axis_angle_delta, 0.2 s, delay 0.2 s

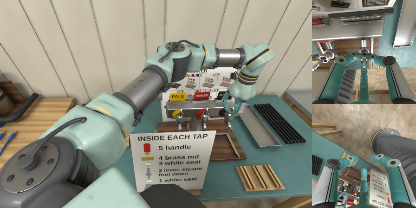R 396 -260 369, 0 0 -100, -79 62 0, 35, tips 0 -25 147, 22 13 147, -22 13 146. L 632 149 222, 0 0 -100, 96 -27 0, 11, tips 0 14 146, 12 -6 146, -12 -6 146. Base. Head 45 42. Camera 86 58 668, 52 53 -67, 71 -71 0

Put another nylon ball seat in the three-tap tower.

right position: 0.0 0.0 0.0; thumb: 0.0 0.0 0.0; index: 0.0 0.0 0.0; middle: 0.0 0.0 0.0
left position: 0.0 0.0 -0.1; rotation: -0.90 0.43 0.03 0.1; gripper: 1.4; thumb: 0.0 0.2 0.0; index: 0.2 -0.1 0.0; middle: -0.3 -0.1 0.0
base: 0.0 0.0 0.0
